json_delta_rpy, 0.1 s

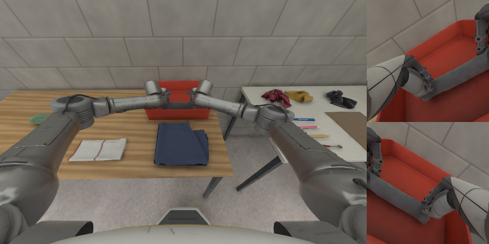R 818 -63 80, 6 14 -99, 100 3 7, 3, tips 16 38 135, 27 56 136, 5 58 136, -11 49 130. L 817 119 79, 7 -14 -99, -100 2 -7, 5, tips 17 -39 135, 25 -59 136, 6 -60 135, -11 -55 130. Base. Head 0 49. Camera 136 0 644, 66 0 -75, 0 -100 0

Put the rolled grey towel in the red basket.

{"right": {"position": {"x": -1.7, "y": -0.6, "z": -1.5}, "rotation": {"roll": 0.0, "pitch": 0.5, "yaw": -0.1}, "grip": 0.00}, "left": {"position": {"x": -1.9, "y": 0.1, "z": -1.6}, "rotation": {"roll": 0.0, "pitch": 0.5, "yaw": 0.0}, "grip": 0.00}}
